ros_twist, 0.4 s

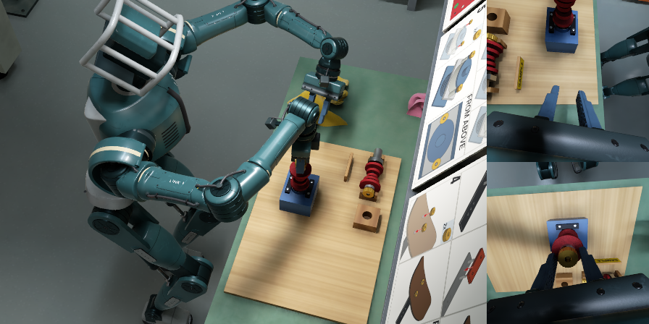R 482 -61 1047, -1 0 -100, -3 100 0, 39. L 502 138 1003, -17 -52 -84, -95 32 0, 31. Base. Camera 558 -1147 2521, -13 58 -80, 99 16 -4

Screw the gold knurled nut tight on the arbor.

right_twist: {linear: {x: 0.000, y: 0.000, z: 0.000}, angular: {x: 0.01, y: 0.00, z: 1.19}}
right_gripper: {position: 0.024}
left_twist: {linear: {x: 0.000, y: 0.000, z: 0.000}, angular: {x: 0.00, y: 0.00, z: 0.00}}
left_gripper: {position: 0.031}
cmd_vel: {linear: {x: 0.000, y: 0.000}, angular: {z: 0.000}}
